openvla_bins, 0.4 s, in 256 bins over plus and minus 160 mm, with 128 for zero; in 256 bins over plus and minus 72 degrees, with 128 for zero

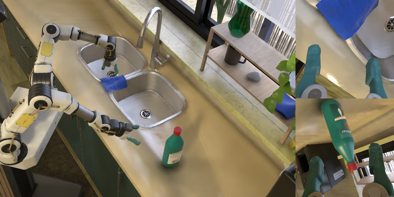R -52 175 1685, 76 32 57, -9 -81 58, 72. L -221 -168 2065, -8 69 72, 93 31 -19, 72. Camera 2468, 8 -68 -73

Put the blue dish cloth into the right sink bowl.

189 135 132 125 155 100 255 119 149 182 124 160 162 255
